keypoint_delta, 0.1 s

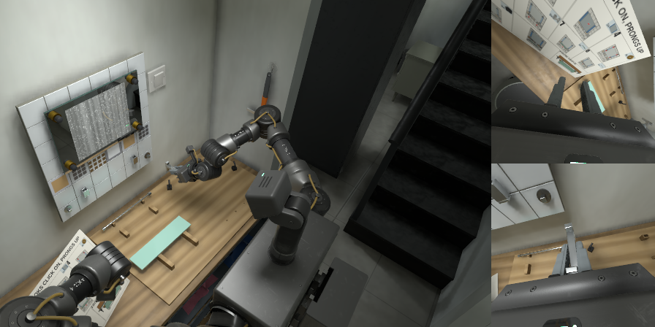R -161 1082 1025, -67 57 47, 58 1 82, 14. L -296 1048 509, -29 91 31, -14 -36 92, 30. Base. Camera 1315, 8 70 71, 99 -12 0

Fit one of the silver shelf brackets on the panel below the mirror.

R467475455508500512493500490 L500500500501499500501499500 B500500500
